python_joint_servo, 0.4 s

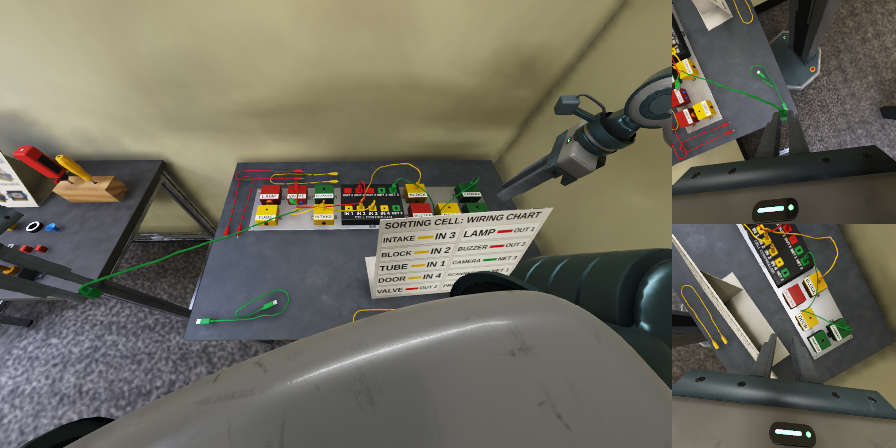R joints 110 113 -99 131 -86 89 -14, 318 -536 1095, 20 14 -97, 55 -84 -1, 28. L joints 98 80 -84 135 -63 92 -66, 346 336 1155, -16 -25 -96, -84 55 0, 13. Torso joints 810. Base. Head -19 58. Camera 117 -23 1520, 49 -17 -85, -33 -95 0
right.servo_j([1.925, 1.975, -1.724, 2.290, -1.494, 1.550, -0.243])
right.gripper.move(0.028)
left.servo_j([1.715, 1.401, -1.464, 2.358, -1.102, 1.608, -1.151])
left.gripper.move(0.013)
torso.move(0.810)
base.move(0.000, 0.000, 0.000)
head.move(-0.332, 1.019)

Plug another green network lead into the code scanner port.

left.servo_j([1.720, 1.434, -1.453, 2.358, -1.081, 1.626, -1.177])
left.gripper.move(0.000)
